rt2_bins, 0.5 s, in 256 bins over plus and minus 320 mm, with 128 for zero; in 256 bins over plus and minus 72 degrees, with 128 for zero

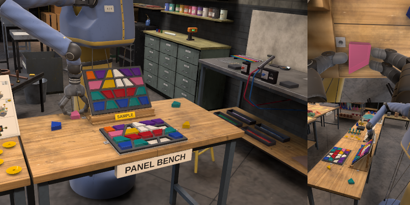R 455 -493 22, -1 -3 -100, -28 -96 3, 46, tips 0 -35 159, 15 34 160, -15 34 160. Base. Camera 1917 -1291 693, -68 65 -34, 68 74 6

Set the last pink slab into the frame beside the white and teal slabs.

0 128 128 128 128 128 128 215 128 132 127 128 124 127 128 124 127 128 128 128
